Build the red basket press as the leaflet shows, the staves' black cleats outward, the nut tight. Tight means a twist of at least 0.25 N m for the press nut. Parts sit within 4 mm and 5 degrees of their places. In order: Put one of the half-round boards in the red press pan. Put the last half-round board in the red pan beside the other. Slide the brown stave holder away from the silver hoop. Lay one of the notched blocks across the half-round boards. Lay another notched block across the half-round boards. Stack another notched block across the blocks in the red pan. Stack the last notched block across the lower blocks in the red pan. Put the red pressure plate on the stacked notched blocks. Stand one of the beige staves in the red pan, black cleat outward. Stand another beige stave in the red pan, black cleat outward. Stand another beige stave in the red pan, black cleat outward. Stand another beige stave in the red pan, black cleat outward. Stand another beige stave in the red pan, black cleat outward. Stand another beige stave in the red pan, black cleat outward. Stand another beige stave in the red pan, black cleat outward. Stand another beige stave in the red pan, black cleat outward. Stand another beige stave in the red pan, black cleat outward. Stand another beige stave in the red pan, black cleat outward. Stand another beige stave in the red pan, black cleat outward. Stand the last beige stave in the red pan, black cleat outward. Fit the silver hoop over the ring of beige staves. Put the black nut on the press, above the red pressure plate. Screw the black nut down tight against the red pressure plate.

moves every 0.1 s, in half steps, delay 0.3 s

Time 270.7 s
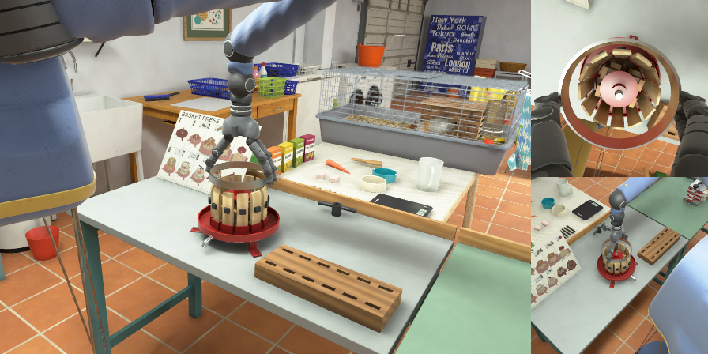C520 R483604540500600501594501466152t500399671i515600672m485600672e539467460

R496524500
R496532500
R498542500
R498544500
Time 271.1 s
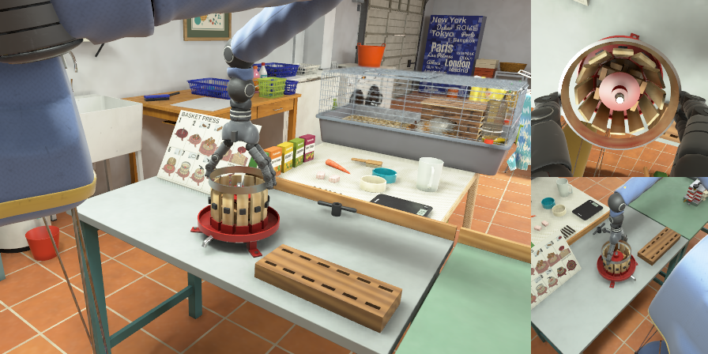C520 R483608540499600500594501466152t500399671i515600672m485600672e539469462

R498542502
R498534500
R498518500
Rt500537512i500474509m500473509
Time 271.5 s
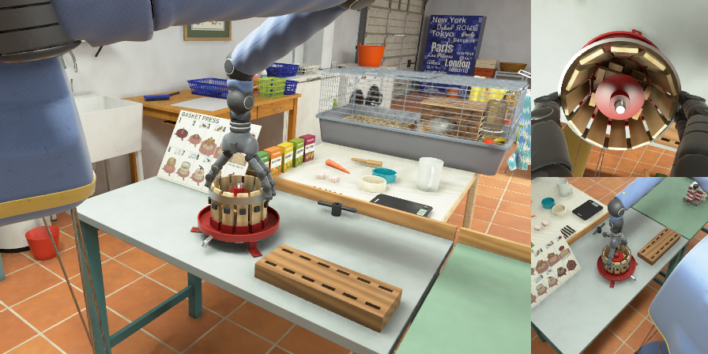C520 R483617540500600500594500466152t500399671i515600672m485600672e539476464

hold
hold
R498510500t500518508i500487506m500487506
Rt500499500i500500501m500500501
